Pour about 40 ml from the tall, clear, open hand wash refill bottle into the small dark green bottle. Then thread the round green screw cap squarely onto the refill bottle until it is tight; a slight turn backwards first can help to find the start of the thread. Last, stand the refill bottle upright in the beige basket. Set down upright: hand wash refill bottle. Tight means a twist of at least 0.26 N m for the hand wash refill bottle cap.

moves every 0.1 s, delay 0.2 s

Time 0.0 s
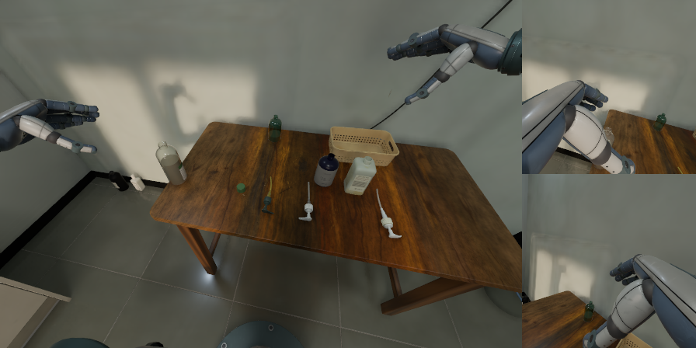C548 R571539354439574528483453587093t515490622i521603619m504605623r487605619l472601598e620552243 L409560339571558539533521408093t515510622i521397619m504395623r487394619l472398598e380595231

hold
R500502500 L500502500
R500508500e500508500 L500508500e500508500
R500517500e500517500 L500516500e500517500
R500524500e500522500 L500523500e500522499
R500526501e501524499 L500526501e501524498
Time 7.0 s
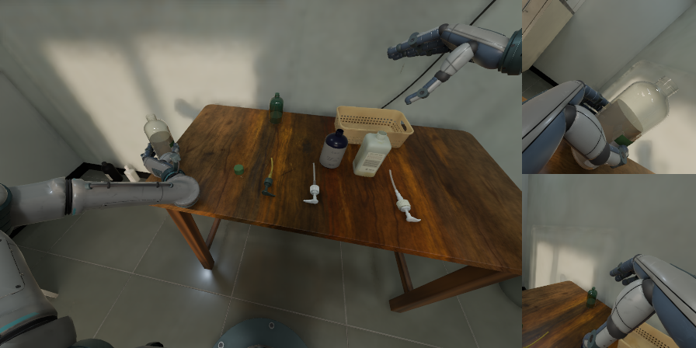C548 R572539354439574528483453587093t515490622i521603619m504605623r487605619l472602598e620552243 L419605378493504600600500507064t515492623i521413623m504413623r487413620l472416606e396560285

Lt501480498m500510499
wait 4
L500489500
L501476501
L503462501500501499500
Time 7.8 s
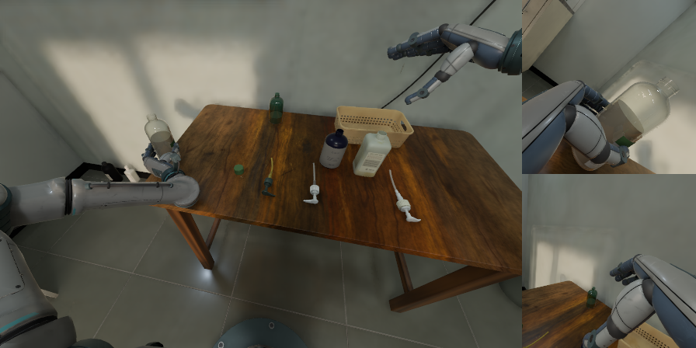C548 R572539354439574528483454587093t515490622i521603619m504605623r487605619l472602598e620552243 L419605378493504600600500507064t515493623i521414623m504414624r487413620l472416606e396560285

L507455502500502499500
L520463507500506496500
L535478513499509492500e505497505
L544491517498511490500
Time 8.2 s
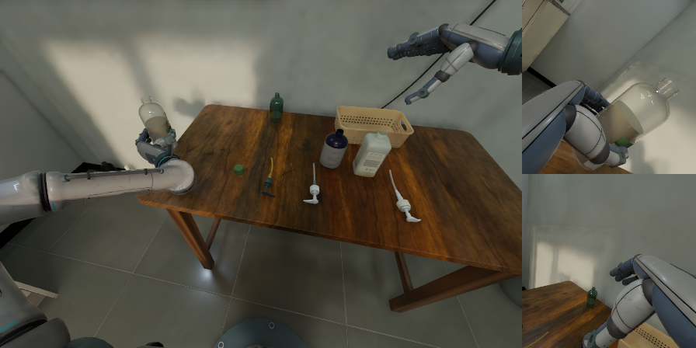C548 R572539354439574528483453587093t515490622i521603619m504605623r487605619l472602598e620552243 L421589379495505600600498505064t514493623i521414623m503414624r487413620l472416606e393556280

L546498518498512490500
L546501517499513490500
L546501517498513490500
L546501517498513490500
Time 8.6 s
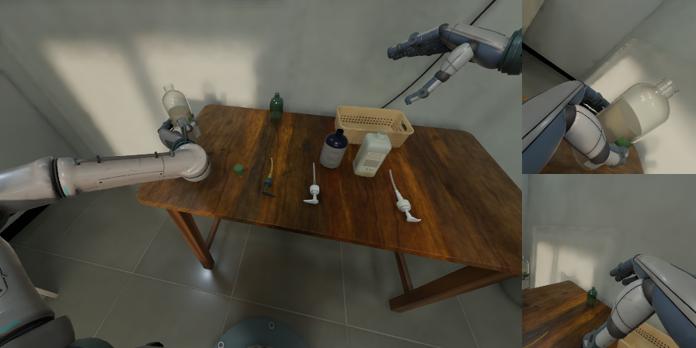C548 R572539354439574527483454587093t515490622i521603619m504605623r487605619l472602598e620552243 L440586386513507599598484488064t514493623i521414623m503414624r487413620l472416606e397555285

L547501517498513490500
L546502518498512490500
L545502518498512490500
L545502517498513490500
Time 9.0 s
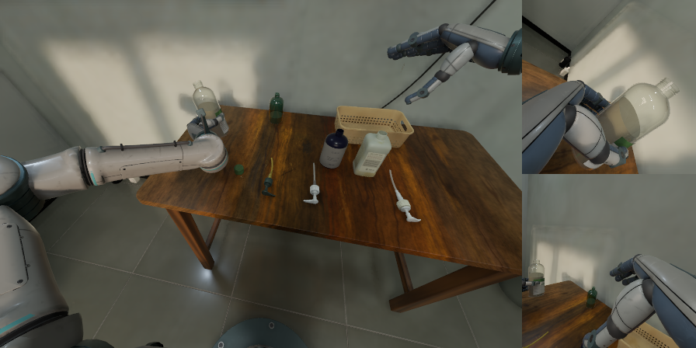C548 R572539354439574527483454587093t515490622i521603619m504605623r487605619l472602598e620552243 L461586394532506594590469471064t513493623i521414623m503414624r487413620l472416606e404556292

L547501517498513489500e517513515
L546501518498512490500
L546502518498513490500
L546502518498513490500
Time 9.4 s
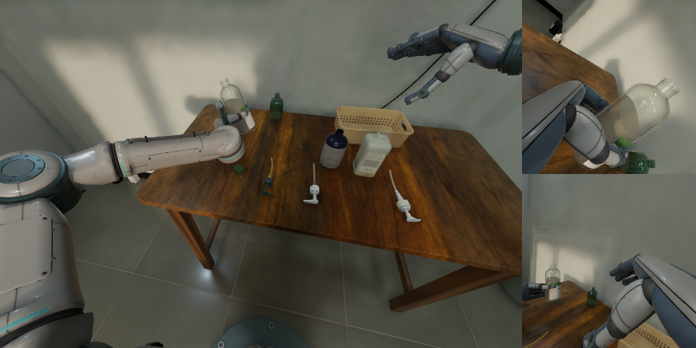C548 R572539354439574528483454587093t515490622i521603619m504605623r487605619l472602598e620552243 L482587402550503587578454457064t513493623i521414623m503414624r487413620l472416606e412560299

L546502518498512490500
L546502518498512490500
L546502518498513490500
L545502518498512490500
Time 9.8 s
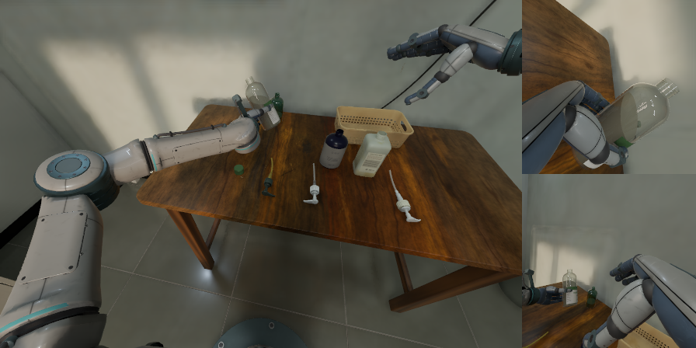C548 R572539354439574527483454587093t515490622i521603619m504605623r487605619l472602598e620552243 L503588410565497576561442446064t513493623i521414623m503414624r487413620l472416606e423565305

L545502518498512490500
L546503518497512489500
L542504517496511489500
L532505513494509488500
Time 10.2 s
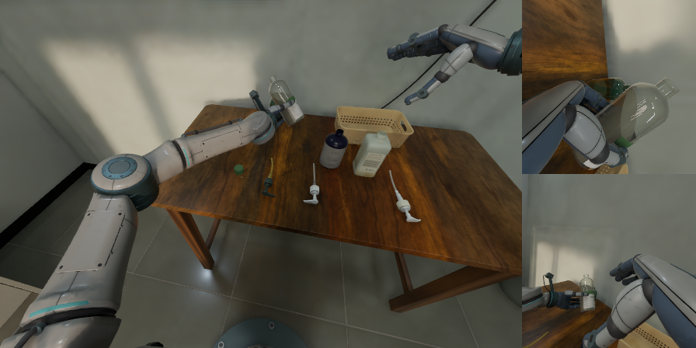C548 R572539354439574527483454587093t515490622i521603619m504605623r487605619l472602598e620552243 L524589417577488563540432438064t514492623i521414623m503414624r487413620l472416606e438571309

L519505509492505487500
L507505505490502486500
L501506502489501487500
L498505501491500491500
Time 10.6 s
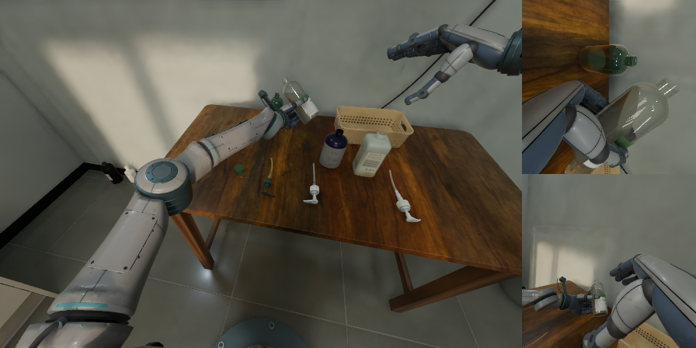C548 R572539354439574527483454587093t515490622i521603619m504605623r487605619l472602598e620552243 L536592422580479556519420443064t514492623i521414623m503414624r487413620l472416606e454575310

L499504501493500494500
L500501500496500497500
hold
hold
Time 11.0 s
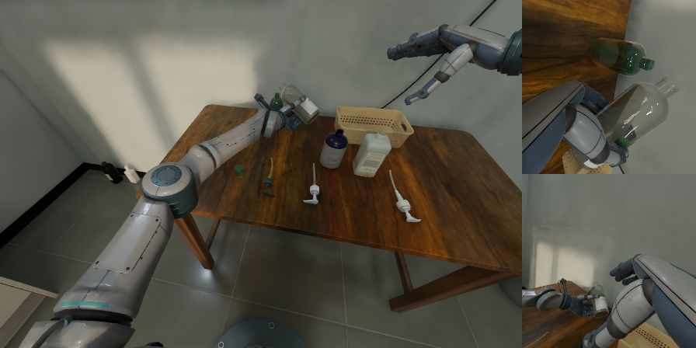C548 R572539354439574527483454587093t515490622i521603619m504605623r487605619l472602598e620552243 L536594423578476559509412453064t514492623i521414623m503413624r487413620l472416606e456578310

hold
hold
hold
L500498500
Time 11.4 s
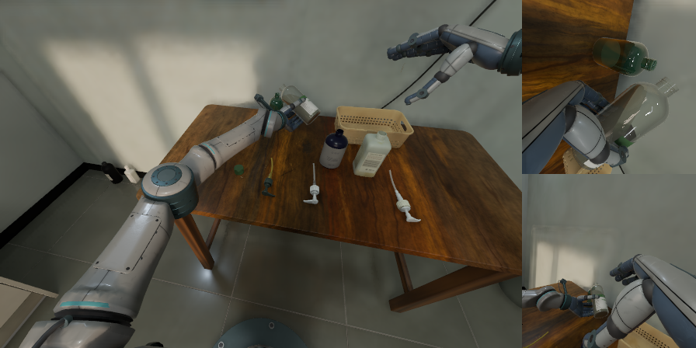C548 R572539354439574527483454587093t515490622i521603619m504605623r487605619l472602598e620552243 L536594423577477559508412454064t514492623i521414623m503413624r487413620l472416606e456578310

hold
L500498499500500499500
hold
hold
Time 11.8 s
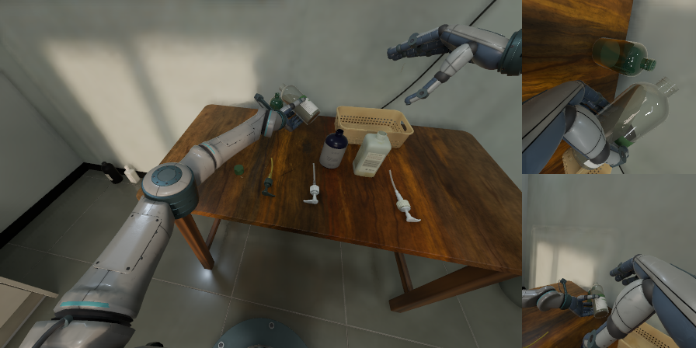C548 R572539354439574527483454587093t515490622i521603619m504605623r487605619l472602598e620552243 L536594423577477559508412454064t514492623i521414623m503413624r487413620l472416606e457578310

L499498501498500498500
L498497501496501496500
L498495501494502494500
L497494502492502492500
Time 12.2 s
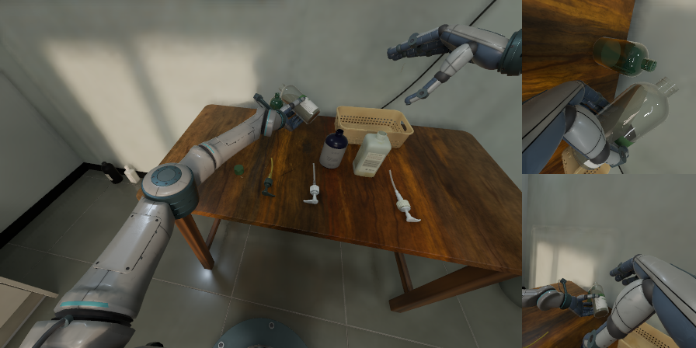C548 R572539354439574527483454587093t515490622i521603619m504605623r487605619l472602598e620552243 L535593423577476559506411456064t514492623i521414623m503413624r487413620l472416606e456578310

L498495502493502493500
L498497501495501495500
L499497500
L500498500500500499500
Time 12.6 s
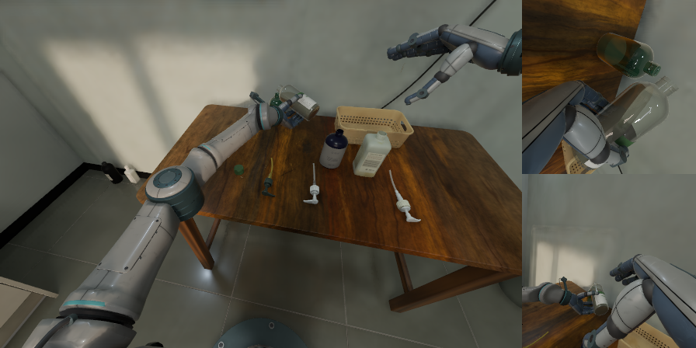C548 R572539354439574527483454587093t515490622i521603619m504605623r487605619l472602598e620552243 L534592424576475560496406465064t515492623i521413623m503413624r487413620l472416606e458579310

hold
L500499499
hold
hold
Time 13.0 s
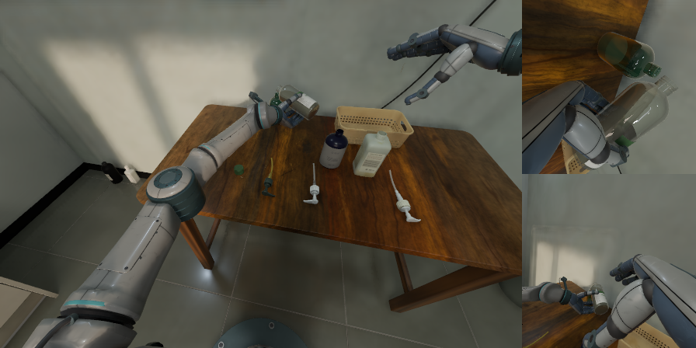C548 R572539354439574527483454587093t515490622i521603619m504605623r487605619l472602598e620552243 L534592424576474560495406466064t515492623i521413623m503413624r487413620l472416606e459580310

hold
hold
hold
hold
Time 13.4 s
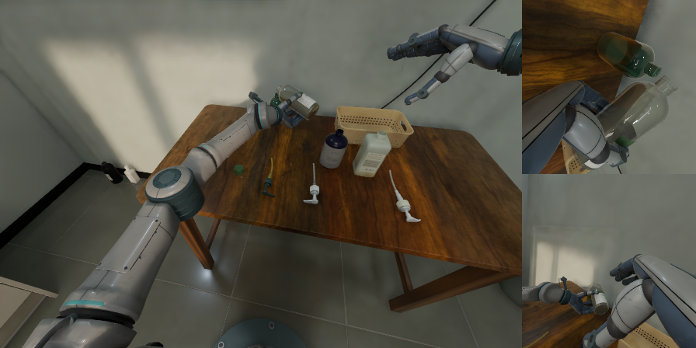C548 R572539354439574527483454587093t515490622i521603619m504605623r487605619l472602598e620552243 L534592424576474560495406466064t515492623i521413623m503413624r487413620l472416606e458580310

hold
hold
hold
hold
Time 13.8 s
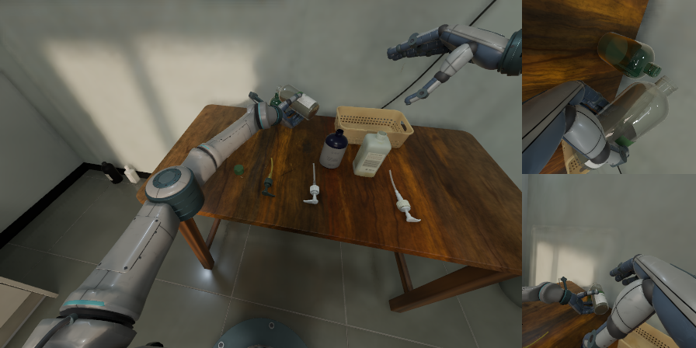C548 R572539354439574527483454587093t515490622i521603619m504605623r487605619l472602598e620552243 L534592424576474560495406466064t515492623i521413623m503413624r487413620l472416606e458580310

hold
hold
hold
hold
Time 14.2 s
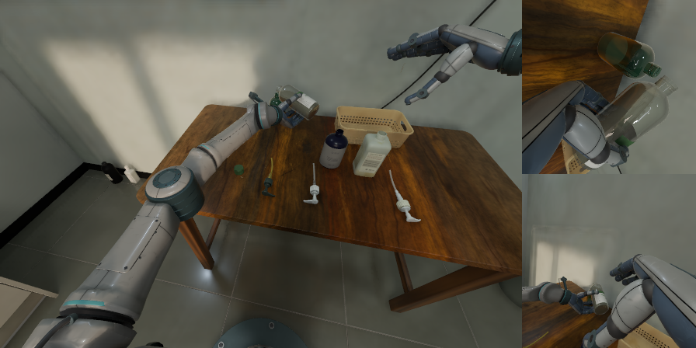C548 R572539354439574527483454587093t515490622i521603619m504605623r487605619l472602598e620552243 L534592424576474560495406466064t515492623i521413623m503413624r487413620l472416606e458580310

hold
hold
hold
hold
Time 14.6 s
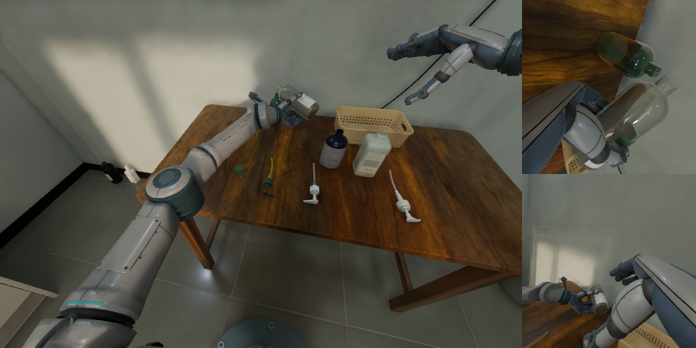C548 R572539354439574527483454587093t515490622i521603619m504605623r487605619l472602598e620552243 L534592424576474560495406466064t515492623i521413623m503413624r487413620l472416606e458580310

hold
hold
hold
hold
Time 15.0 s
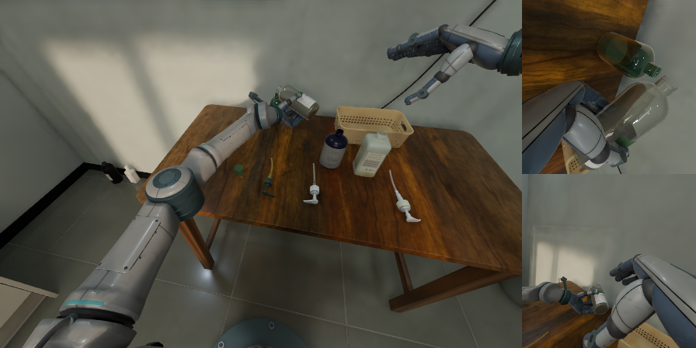C548 R572539354439574527483454587093t515490622i521603619m504605623r487605619l472602598e620552243 L534592424576474560495406466064t515492623i521413623m503413624r487413620l472416606e458580310

hold
hold
hold
hold
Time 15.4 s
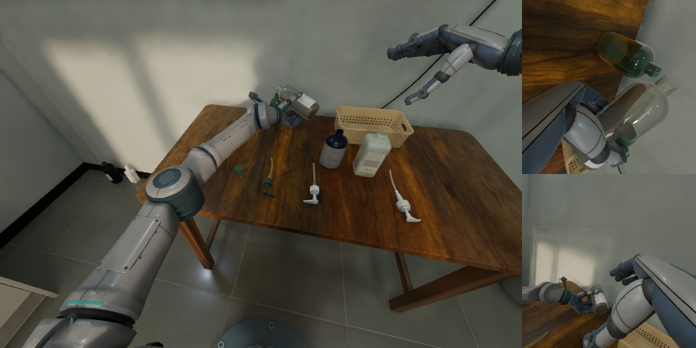C548 R572539354439574527483454587093t515490622i521603619m504605623r487605619l472602598e620552243 L534592424576474560495406466064t515492623i521413623m503413624r487413620l472416606e458580310

hold
hold
hold
hold
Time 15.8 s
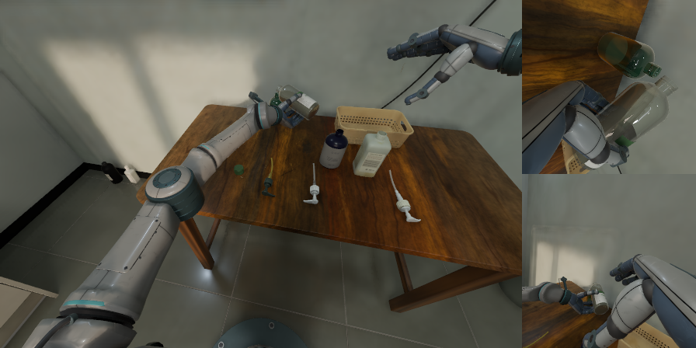C548 R572539354439574527483454587093t515490622i521603619m504605623r487605619l472602598e620552243 L534592424576474560495406466064t515492623i521413623m503413624r487413620l472416606e458580310

hold
hold
hold
hold
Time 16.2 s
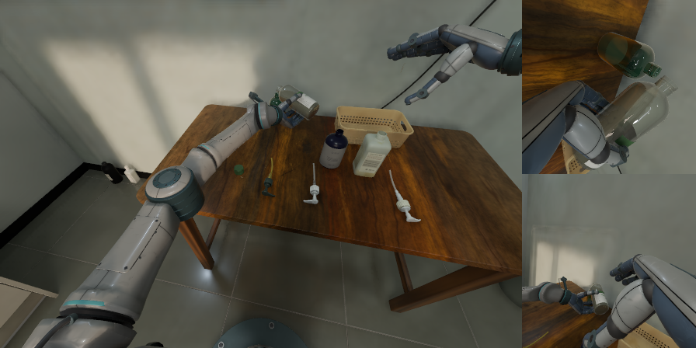C548 R572539354439574527483454587093t515490622i521603619m504605623r487605619l472602598e620552243 L534592424576474560495406466064t515492623i521413623m503413624r487413620l472416606e458580310

L500496500497501498500
L499493499494501495500
L499491499494501494500
L500492499495501495500
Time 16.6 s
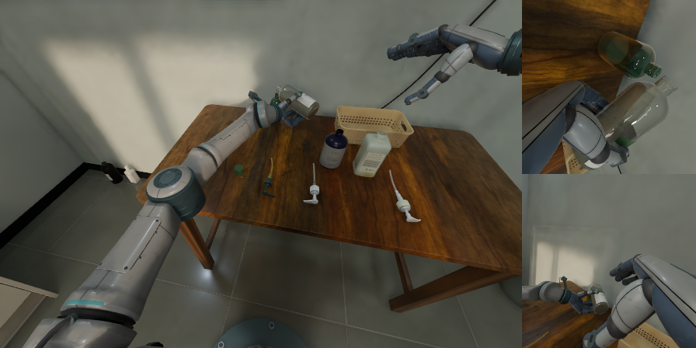C548 R572539354439574527483454587093t515490622i521603619m504605623r487605619l472602598e620552243 L534591424576474560492405469064t515492623i521413623m503413624r487413620l472416606e459579310

L500495499497501497500
L500498499
hold
hold
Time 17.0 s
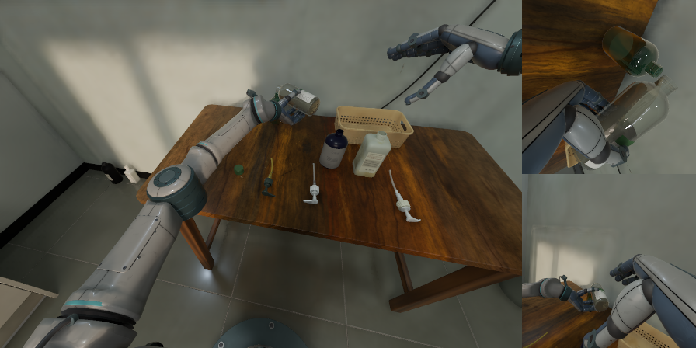C548 R572539354439574527483454587093t515490622i521603619m504605623r487605619l472602598e620552243 L534589424575474561486404475064t515492623i521413623m504413624r487413620l472416606e459578310

hold
hold
hold
hold
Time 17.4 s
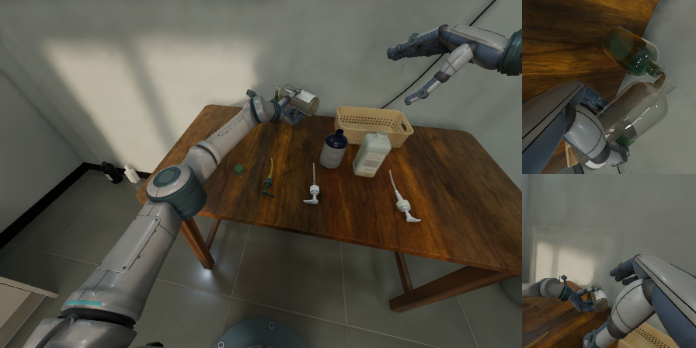C548 R572539354439574527483454587093t515490622i521603619m504605623r487605619l472602598e620552243 L534589424575473561486404475063t516492623i521413623m503413624r487413620l472416606e459579310

hold
hold
hold
hold
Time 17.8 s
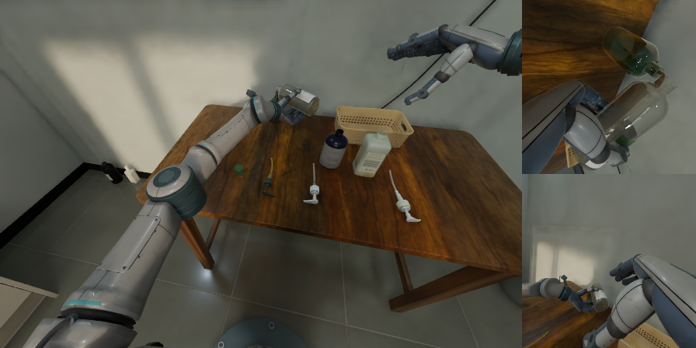C548 R572539354439574527483454587093t515490622i521603619m504605623r487605619l472602598e620552243 L534589424575473561486404475063t516492623i521413623m503413624r487413620l472416606e459579310

hold
hold
hold
hold
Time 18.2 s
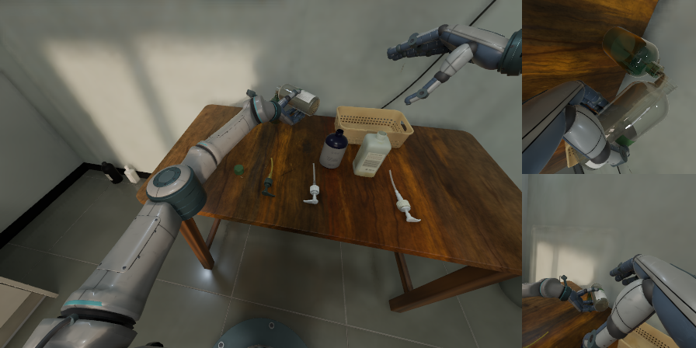C548 R572539354439574527483454587093t515490622i521603619m504605623r487605619l472602598e620552243 L534589424575473561486404475063t516492623i521413623m503413624r487413620l472416606e459579310

hold
hold
hold
hold
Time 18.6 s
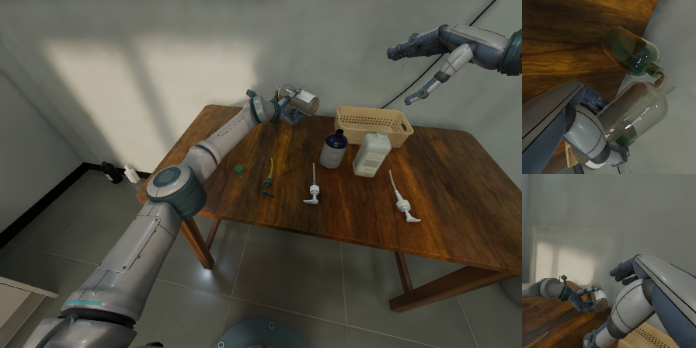C548 R572539354439574527483454587093t515490622i521603619m504605623r487605619l472602598e620552243 L534589424575473561486404475063t516492623i521413623m504413624r487413620l472416606e459579310

hold
hold
hold
hold
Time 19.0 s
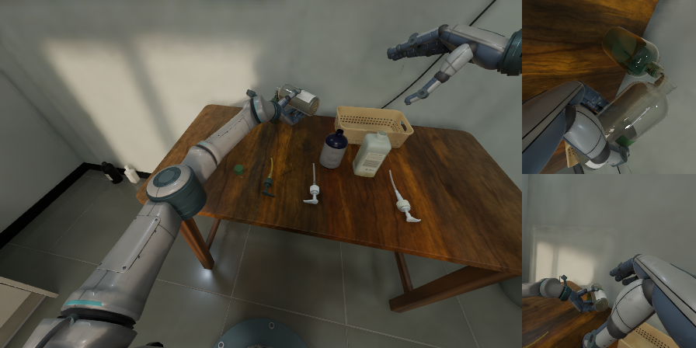C548 R572539354439574527483454587093t515490622i521603619m504605623r487605619l472602598e620552243 L534589424575473561486404475063t516492623i521413623m503413624r487413620l472416606e459579310

hold
hold
hold
hold
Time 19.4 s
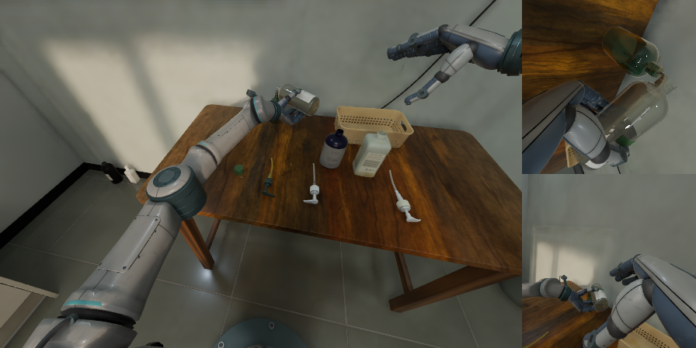C548 R572539354439574527483454587093t515490622i521603619m504605623r487605619l472602598e620552243 L534589424575473561486404475063t516492623i521413623m503413624r487413620l472416606e459579310

hold
L500501500502500502500
L499504500505500504500
L499508500507500507500
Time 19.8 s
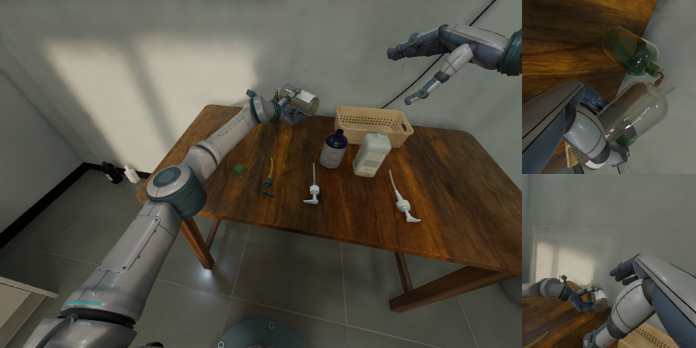C548 R572539354439574527483454587093t515490622i521603619m504605623r487605619l472602598e620552243 L534589424575473561487404475063t516492623i521413623m503413624r487413620l472416606e459579310

L499509500509500509500
L500508499510500510500
L500505500510500509500
L500502500508500507500
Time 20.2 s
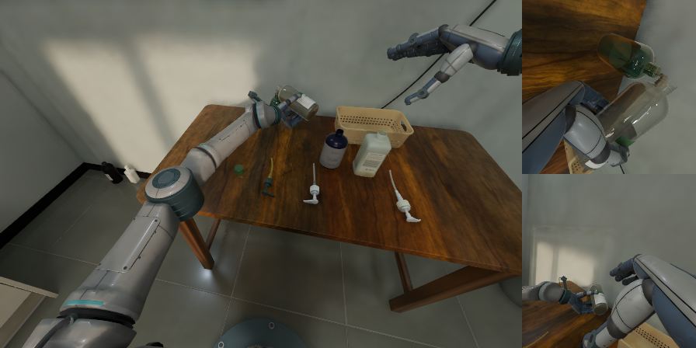C548 R572539354439574527483454587093t515490622i521603619m504605623r487605619l472602598e620552243 L534593424578475558497407464064t516492623i521413623m503413624r487413620l472416606e458580310

L501501499506500506500
L500498500505500505500
L500495500506500506500
L500492500509500508500
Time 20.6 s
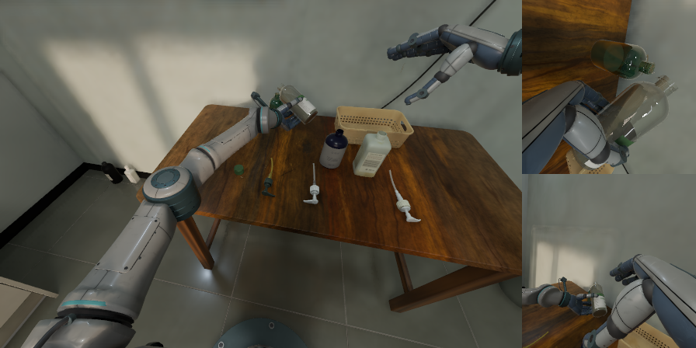C548 R572539354439574527483454587093t515490622i521603619m504605623r487605619l472602598e620552243 L534594424580478555507412454064t515492623i521413623m503413624r487413620l472416606e457580310

L499491500511500510500
L495491499512499512500
R499501500 L491492497512499512500
R491505505498501501500 L484494493512500512500
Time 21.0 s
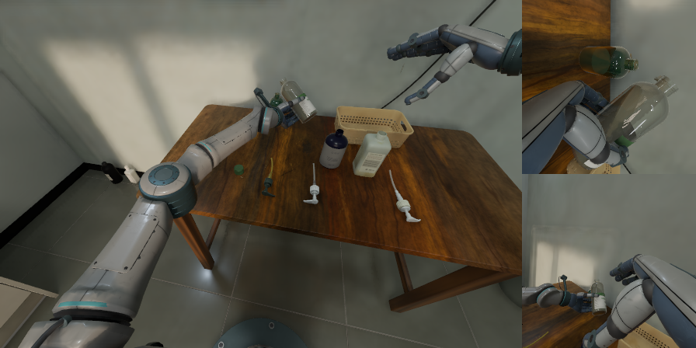C548 R572539354439574527483454587093t515490622i521603619m504605623r487605619l472602598e620552243 L534591424583481552519421442064t515492623i521413623m503413624r487413620l472416606e456577310

R482511511496502502500 L478497489511500512500
R470517519495503503500 L469498486512500512500
R463521523493504504500 L464498484512500511500
R460525525492505505500 L461498482513501512500
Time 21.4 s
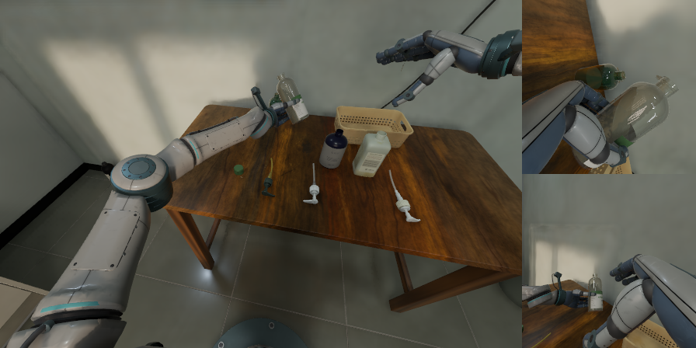C548 R566543358438574526485457589093t515490622i521603619m504605623r487605619l472602598e619550245 L526590420586489550533438429064t514492623i521413623m503413624r487413620l472416606e445572310

R459524525492505505500 L462499482513501512500
R460524525493505504500 L463498482513500512500
R461524525493505504500 L463499482513500512500
R460525525492505505500 L462499482513501512500
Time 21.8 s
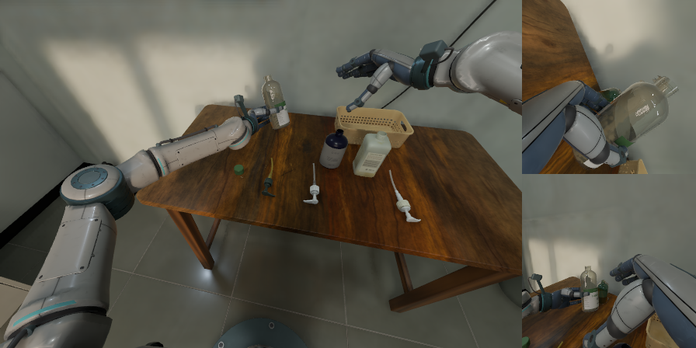C548 R549553368434572521494467594093t515490622i521603619m504605623r487605619l472602598e613542254 L510590412588495548542459419063t514492623i521413623m503413624r487413620l472416606e425575306

R460524525493505505500 L463499483512501511500
R460524526493505505500e471494532 L463502483512500512500
R461524525493505505500e469497532 L465506484512500511500
R461525525492505505500 L474517488509500508500
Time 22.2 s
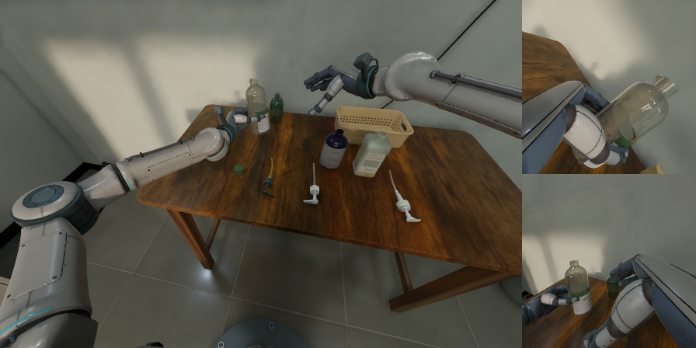C548 R531564379431570517503479598093t515490622i521603619m504605623r487605619l472602598e602536266 L493590404588503548547483414063t514492623i521413623m503413624r487413620l472416606e408578298

R461523525492505505500 L486526493505501504500e492525489
R461524526493505504500 L495526497e499522495
R462524525493505504500 L499520499e502516498
R469518519494504504500 L500509500e502508500
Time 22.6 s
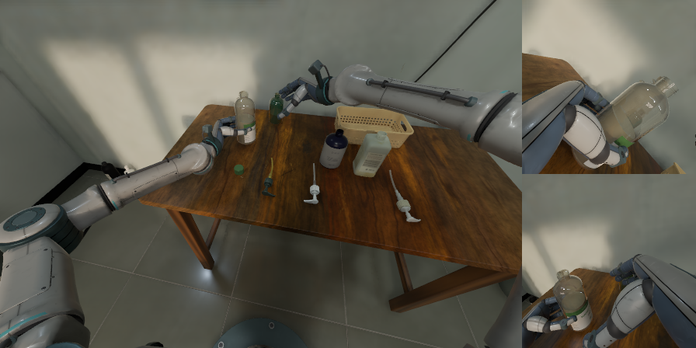C548 R514575390427567513511492599093t515490622i521603619m504605623r487605619l472602598e587535280 L484599400588507548548498412064t514492623i521413623m503413624r487413620l472416606e400585291

R478512513496503503500 Le501504500
R490505507
R497501502
hold
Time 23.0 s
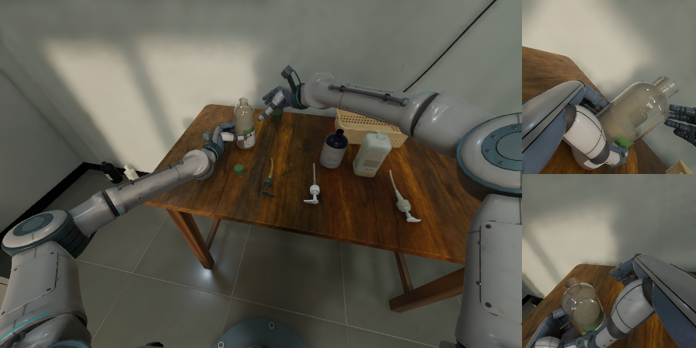C548 R502583398424564512515500599093t515490622i521603619m504605623r487605619l472602598e574539290 L483603400588507548548498412064t514492623i521413623m503413624r487413620l472416606e401590290

hold
hold
hold
hold
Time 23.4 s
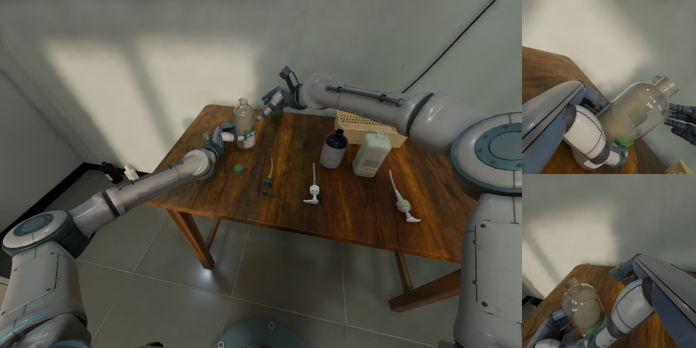C548 R502583398424564512516500599093t515490622i521603619m504605623r487605619l472602598e572540291 L483603400588507548548498412064t514492623i521413623m503413624r487413620l472416606e400590290

hold
hold
hold
hold
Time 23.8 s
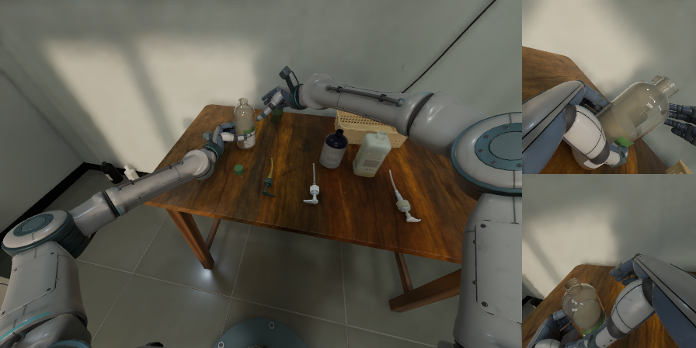C548 R502583398424564512516500599093t515490622i521603619m504605623r487605619l472602598e572540291 L483603400588507548548498412064t514492623i521413623m503413624r487413620l472416606e400590290

hold
hold
L500501499
L500503499
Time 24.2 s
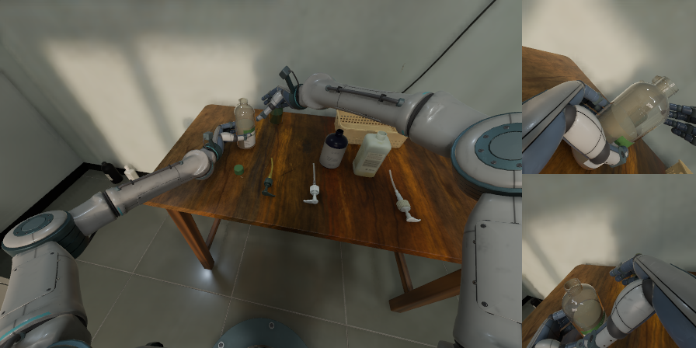C548 R502583398424564512516500599093t515490622i521603619m504605623r487605619l472602598e572540291 L483603400588507548548498412064t514492623i521413623m503413624r487413620l472416606e400590290

L500504500
L500504500
L500504500
L500504500
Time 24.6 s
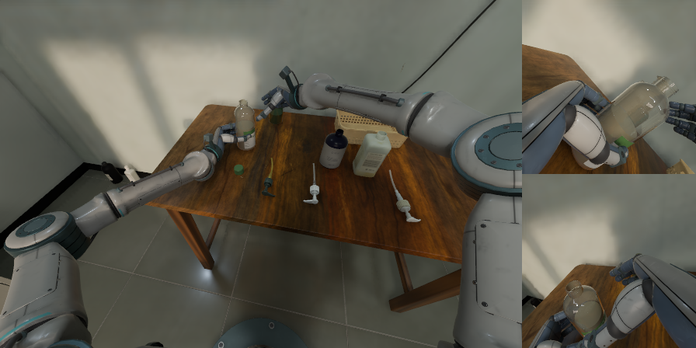C548 R502583398424564512516500599093t515490622i521603619m504605623r487605619l472602598e572540291 L483604400588507548548498412064t514492623i521413623m503413624r487413620l472416606e401591290

L500499500
hold
hold
hold
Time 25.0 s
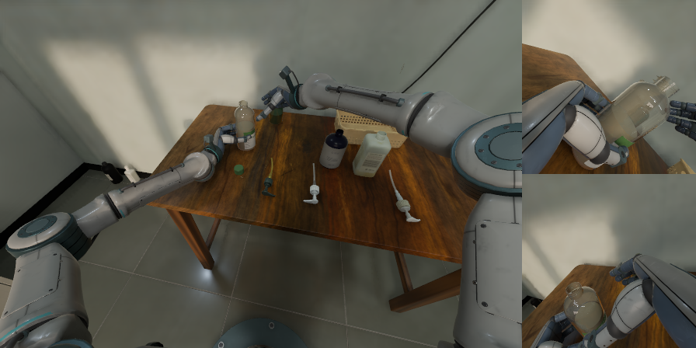C548 R502583398424564512516500599093t515490622i521603619m504605623r487605619l472602598e572540291 L483605400588507548548498412064t514492623i521414623m504413624r487413620l472416606e401592290

hold
hold
hold
hold
